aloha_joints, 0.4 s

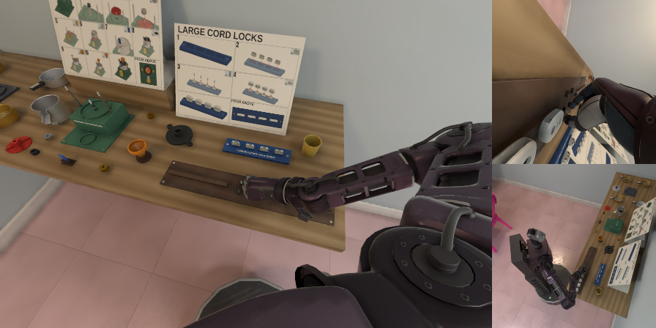R joints 64 72 -115 131 -35 -30 33, 393 -161 23, 78 -7 -62, 9 100 0, 6, tips 12 26 104, 13 52 105, 6 37 62, -8 34 56, -18 33 50. Torso joints 640. Base. Head -22 54. Camera 117 -30 551, 54 -22 -81, -38 -93 0
[1.108, 1.260, -2.012, 2.294, -0.604, -0.523, 0.575, 0.07, 0.012, 0.026, 0.104, 0.013, 0.052, 0.105, 0.006, 0.037, 0.062, -0.008, 0.034, 0.056, -0.018, 0.033, 0.050, 0.640, 0.000, 0.000, 0.000, -0.389, 0.951]

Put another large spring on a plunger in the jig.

[1.104, 1.258, -2.010, 2.291, -0.609, -0.524, 0.579, 0.00, 0.012, 0.030, 0.104, 0.013, 0.048, 0.105, 0.005, 0.037, 0.061, -0.008, 0.034, 0.055, -0.017, 0.033, 0.050, 0.640, 0.000, 0.000, 0.000, -0.388, 0.951]
